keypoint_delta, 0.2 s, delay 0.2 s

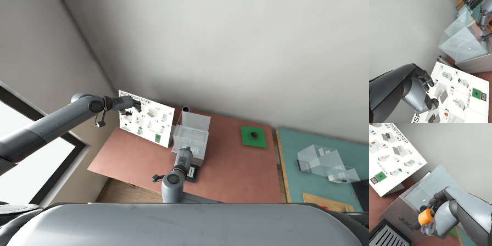R 4 638 226, 21 94 27, 20 -31 93, 39, tips 17 17 124, 26 72 125, 6 73 125, -13 42 57. L -267 518 439, 7 94 33, -87 22 -45, 30, tips 16 -23 123, 26 -70 125, 6 -70 125, -13 -40 66. Base. Head 0 55. Camera 842, 0 82 58, 100 0 0

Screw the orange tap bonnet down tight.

R532500491484502521391498513t500499500i501506500m500505500r500499508 L500500501496501497504499501t500500500i500500500r500499499 B500500500
